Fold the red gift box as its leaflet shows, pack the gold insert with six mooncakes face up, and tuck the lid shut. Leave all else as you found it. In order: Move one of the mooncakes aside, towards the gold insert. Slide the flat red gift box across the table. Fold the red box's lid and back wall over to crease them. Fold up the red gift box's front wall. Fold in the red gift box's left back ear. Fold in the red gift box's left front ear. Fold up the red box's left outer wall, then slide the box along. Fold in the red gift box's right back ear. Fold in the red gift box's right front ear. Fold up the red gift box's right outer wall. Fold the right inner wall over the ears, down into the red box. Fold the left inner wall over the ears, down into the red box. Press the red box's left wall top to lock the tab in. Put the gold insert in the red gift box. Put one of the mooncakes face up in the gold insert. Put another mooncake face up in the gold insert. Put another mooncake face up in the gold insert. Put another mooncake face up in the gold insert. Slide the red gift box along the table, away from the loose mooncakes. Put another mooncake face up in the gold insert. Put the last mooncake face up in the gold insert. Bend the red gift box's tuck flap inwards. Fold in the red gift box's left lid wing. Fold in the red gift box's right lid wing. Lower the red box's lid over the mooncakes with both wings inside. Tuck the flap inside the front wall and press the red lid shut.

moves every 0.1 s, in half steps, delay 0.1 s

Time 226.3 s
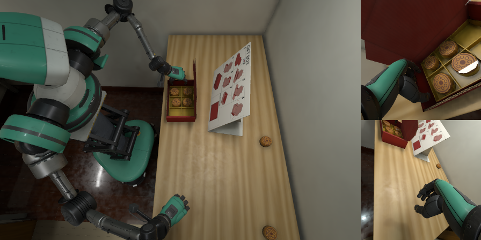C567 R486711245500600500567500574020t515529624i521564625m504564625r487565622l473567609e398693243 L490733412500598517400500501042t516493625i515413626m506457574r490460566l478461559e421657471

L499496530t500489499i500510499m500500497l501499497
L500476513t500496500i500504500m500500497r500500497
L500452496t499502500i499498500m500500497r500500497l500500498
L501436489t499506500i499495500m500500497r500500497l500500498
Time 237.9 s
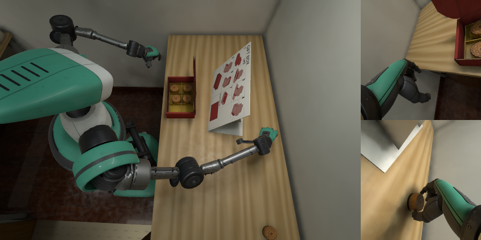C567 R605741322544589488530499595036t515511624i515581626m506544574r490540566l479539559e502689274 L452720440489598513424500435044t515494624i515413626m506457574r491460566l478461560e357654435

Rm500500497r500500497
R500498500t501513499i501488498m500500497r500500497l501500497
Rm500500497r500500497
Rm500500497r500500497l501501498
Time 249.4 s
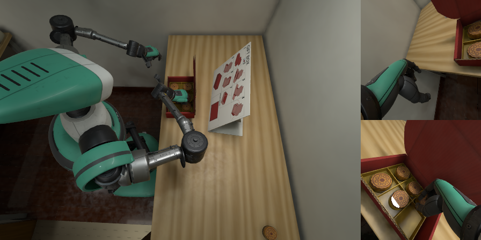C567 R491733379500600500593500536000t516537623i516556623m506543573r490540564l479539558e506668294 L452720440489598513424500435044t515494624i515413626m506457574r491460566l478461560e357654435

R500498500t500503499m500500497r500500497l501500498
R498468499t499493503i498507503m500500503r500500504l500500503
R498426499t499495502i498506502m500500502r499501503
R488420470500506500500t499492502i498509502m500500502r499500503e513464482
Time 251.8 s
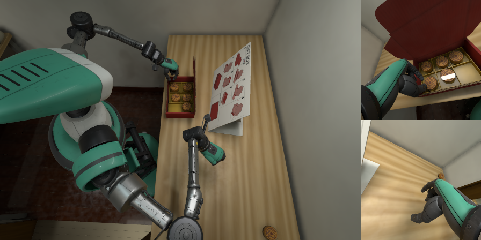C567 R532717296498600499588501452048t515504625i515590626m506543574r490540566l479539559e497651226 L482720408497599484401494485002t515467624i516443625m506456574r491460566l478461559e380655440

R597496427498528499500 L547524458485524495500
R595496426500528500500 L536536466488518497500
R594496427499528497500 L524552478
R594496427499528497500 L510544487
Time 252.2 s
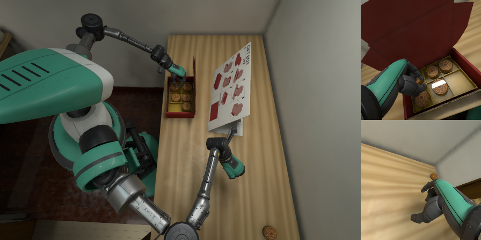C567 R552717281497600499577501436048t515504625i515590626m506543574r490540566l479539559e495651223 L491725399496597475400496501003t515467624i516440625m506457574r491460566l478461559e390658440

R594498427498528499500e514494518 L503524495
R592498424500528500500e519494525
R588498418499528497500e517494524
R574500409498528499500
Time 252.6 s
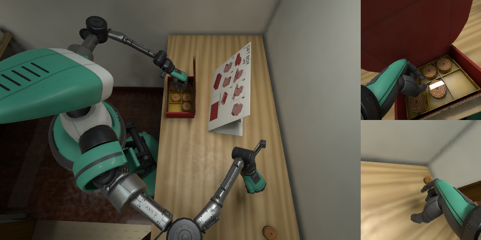C567 R571716266497600499563501422048t515504625i515590626m506543574r490540566l479539559e497650226 L492731397496596474400496502003t515467624i516440625m506457574r491460566l478461559e393661439

R562502399498528499500
R543506390498528499500
R528508385499528497500
R518508382498528499500
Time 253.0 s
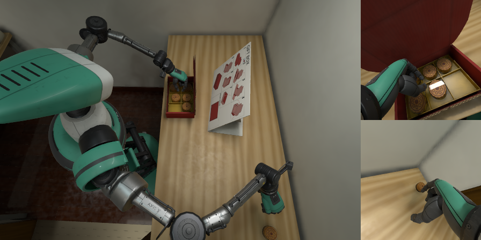C567 R583717247496600499547501412048t515504625i515590626m506543574r490540566l479539559e499651229 L492731398496596474400496501003t515467624i516440625m506457574r491460566l478461559e393661439

R516510382498528499500
R517522391498526499500
R515540403498524499500e515514525
R510536436498516499500
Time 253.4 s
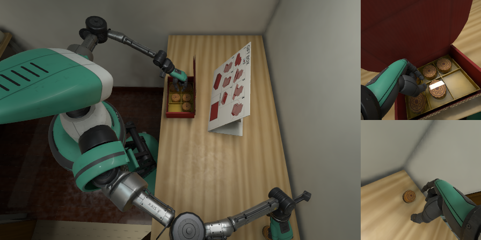C567 R587720223496600499529500404048t515504625i515590626m506543574r490540566l479539559e499653229 L492731397496597474400496501003t515467624i516440625m506457574r491460566l478461559e393661439

R506516469
R500502496
hold
hold
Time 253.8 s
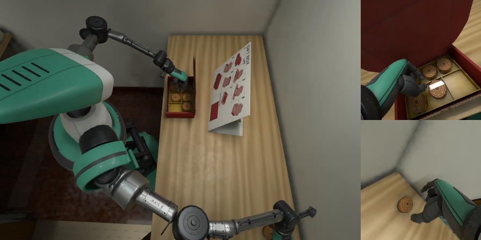C567 R588724215496600499522500403048t515504625i515590626m506543574r490540566l479539559e501655232 L492731397496596474400496501003t515467624i516440625m506457574r491460566l478461559e393661439

hold
R512538503500502500500 L504520500
R519574507t500501500i500498500 L505538498501500498500
R518588509500502500500t500503500i500496500 L505542498
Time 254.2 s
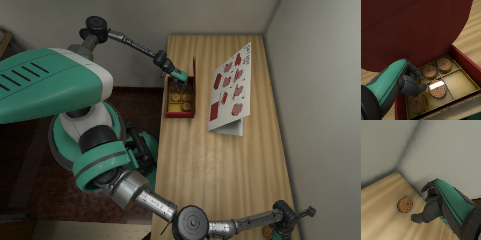C567 R589726215497600499522500402048t515504625i515590626m506543574r490540566l479539559e502656234 L492731398496597474400496501003t515467624i516440625m506457574r491460566l478461559e393661439

R509568504 L503532499e510504498
R503538499t500503500i500496500 L500524500e510502498
Rt500503500i500496500 L498520499
R498500499t500503500i500496500 L498512499
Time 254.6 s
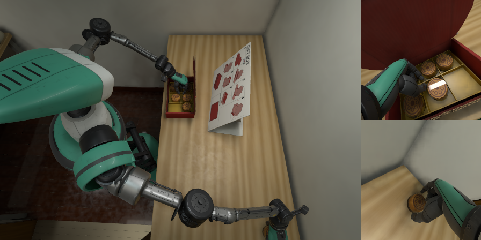C567 R591741216496600499521500402043t515506625i515586626m506543574r490540566l479539559e506665244 L493739397497597474400497501003t515466624i516440625m506457574r491460566l478461559e395663439

Rt500503500i500496500
R500500500t500503500i500495500
Ri500495500 Lt500498500i500503500
Rt500503500i500495500 Lt500496500i501505500
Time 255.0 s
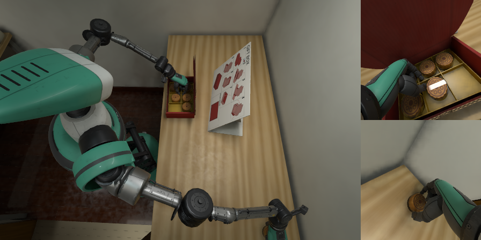C567 R591741216496600499521500402037t515510625i515581626m506543574r490540566l479539559e506665244 L493741397497597474400497501003t515466624i516440625m506457574r491460566l478461559e396664439

Rt500501500i500498500 Lt500496500m500499500
Rt501505499i501494499m500500499r500500499l500500499 L499500502t500496500i501505500
Rt501510499i501490498m500500497r500500497l500500497 Lt500496500i500505500
Rt500511499i501489498l501500497 Lt500496500i500503500
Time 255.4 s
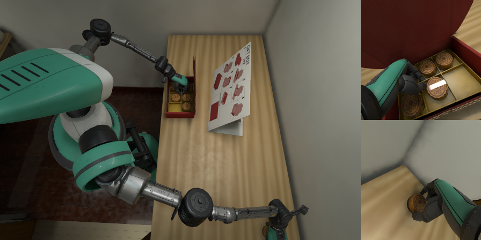C567 R591741216496600499521500402036t515510625i515578626m506543574r490540566l479539559e506665244 L493740397497597474400497501000t515462624i517445626m506456574r491460566l478461559e396664439

Rt500513499i501488499m500500497r500500497 Lt500499500
Rm500500497r500500497l501501498 Lt500496499i501506498m500500499
Rm500500497l500500498 Lt501492497i502511496m500500497r499500498l501499498
Rm500500497r500500497l500500498 Lt501489496i502513495r500500497
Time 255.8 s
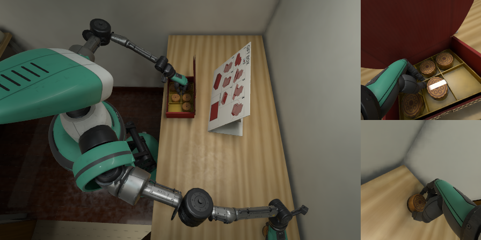C567 R591741216496600499521500402034t515511624i515577625m507543570r490540562l479540556e506665244 L493740397497597474400497501000t515461625i516447626m506456574r491460566l478461559e396664439

R500490500t501513499m500500497l500500498 Lm500500497r500500497l501499497
R496452503500498500500m500500497r500501497l500501498 L498500495m500500497r500500497
R493414510500494500500 L499498493m500500497r500500497l500500498
R481408540501482498500m500500497r500501498l500501498 Lm500500497r500500497l500500498
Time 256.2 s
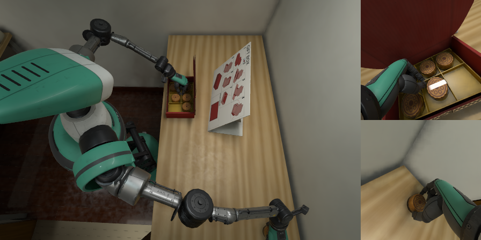C567 R591738216496600499521500402034t515511624i515577626m507543566r490540559l479540553e505663242 L493741397497597474400497501000t515460624i516448626m506456570r490460562l479460556e396664439

R469434574502472501500e463454429
R459472600502466501500e465472443 L499500497m500500497r500499497l500499498
R459498605500466500500i501488498m500502499r500501499l500501499e475486464
R471508570500478500500 Lm500500497l500499498
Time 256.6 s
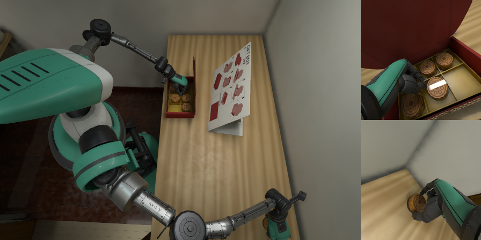C567 R586724228497600499537500407034t515511624i515577626m507543563r490541557l478541551e499654228 L493741396497597474400497501000t515460624i516448626m506456567r490460559l479460554e396664439

R488504530 Lm500500497r499499498l500499498
R498502504501498503500r499501499
hold
R500500500 Lm500499499r500498499
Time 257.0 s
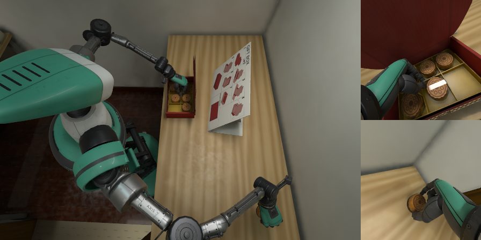C567 R582725237497600498546500411035t515511624i515577625m507545563r490542556l478542551e497653226 L493741396497597474400497501000t515460624i516448626m506456563r490458556l478458551e396664439

hold
hold
R481490540500488500500 L500500500
R463484582500476500500 L499500502t501492497i502509497
R453478608500468500500 Lt500497499i500503499
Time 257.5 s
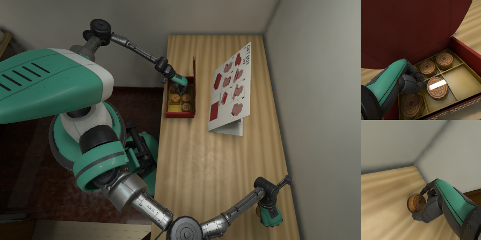C567 R582725239497600498548500412035t515511624i515577625m507545563r490543556l478542551e497653225 L493741396497597474400497501000t515460624i517448626m506455562r490457556l478458551e396664439

R451478607500470500500 Lt500501500i500499500
R451478607502468501500e500490500 Li500499500
R451480607502468501500e506488507 L500496500t500502500i500498500
R451478607502468501500 L499478502t500502500i500498500
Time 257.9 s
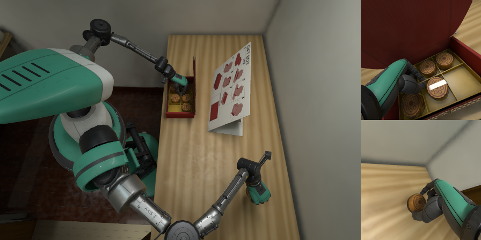C567 R572721261498600497566500425035t515511624i515577625m507545563r490543556l478542551e495652224 L493741397497597474400497501000t515462624i516446626m506455562r490457556l478458551e396664439

R448478604500470500500 L497454505t500505500i499493500m500500502r500501501l500501501
R440476598500468500500 L492424512t500504500i499494500r500501502l500500503
R431476594499468502500 L481406517m500501507r500502506l500501504
R422474585501468503500 L464404525504498502500m500501508r500501504l501503504
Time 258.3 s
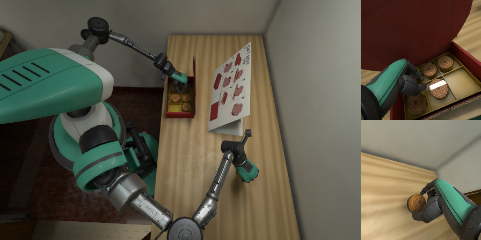C567 R562716281498600497581499441035t515511624i515577625m507545563r490543556l478542551e497651226 L492733398497597474400497501003t515466624i516441626m506455564r490458557l478459552e393661439

R415472577502470501500e504488506 L449414533507494503500r500501506l501502505
R410472572500468500500e504486506 L435430544509490504500m500500502r500501505
R407472569500468500500e506486510 L427440552512490503500m500500502
R406474568499468502500e511488519 L421448553512490503500l500500501
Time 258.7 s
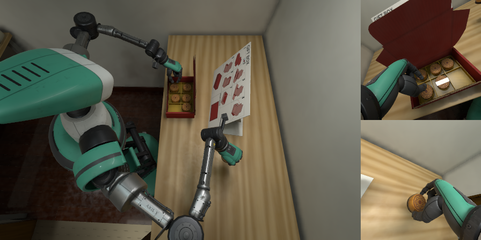C567 R545711297499600497592500460035t515511624i515577625m507545563r490543556l478542551e498649228 L483716404497598478400496497004t515467624i516439626m507456571r490459564l479461558e380655440

R406474566501470503500 L419452554512488503500m500500502r500500501
R407470569502468501500 L421450555511488505500m500500502
R406472566500468500500 L419454554513490506500
R407472569500468500500e525476550 L421452553513490506500
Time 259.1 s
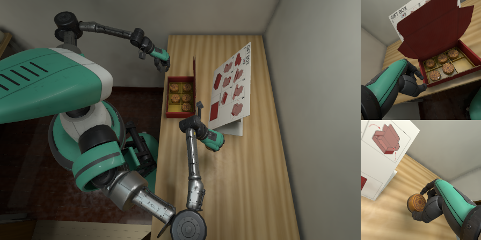C567 R526706311500600497598500480035t515511624i515577625m507545563r490543556l478542551e501647232 L467706416496599486401495489004t515467624i516439626m507456574r490460566l478461559e361652436

R407472569499470502500 L421452555514488504500
R407472569499470502500 L421452555512488503500
R407472569499468502500 L420450557512488503500e432512457
R407472569500468500500 L419450554511490505500e439518456
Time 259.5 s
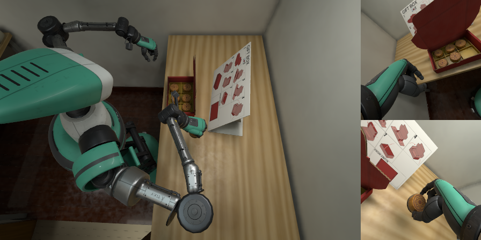C567 R508700324500600496600500502035t515511624i515577625m507545563r490543556l478542551e506642244 L451696427495600495402494480004t515467624i516439626m507456574r490460566l478461559e345652429

R406472568502468501500 L425454551511490505500
R406472566501468503500e509474593 L451470534507494503500
R408472567499468502500e505472597
R409472570500468500500e495468604
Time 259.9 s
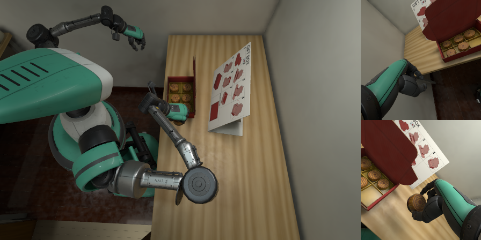C567 R489695338501600497597500524035t515511624i515577625m507545563r490543556l478542551e510637261 L437687436493600501404493474004t515467624i516439626m507456574r490460566l478461559e335655421

R411478571500468500500
R419488577502468501500
R437510581501470503500
R479542576501470503500
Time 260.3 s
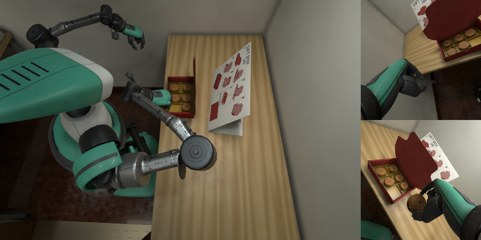C567 R472690352502600497590500545035t515511624i515577625m507545563r490543556l478542551e508632282 L437687437492600501404493474004t515467624i516439626m507456574r490460566l478461559e335655421

R525570565500468500500e506532512
R557588553500468500500e515540483
R565590544502468501500e515544474
R562594538502470501500e514550476
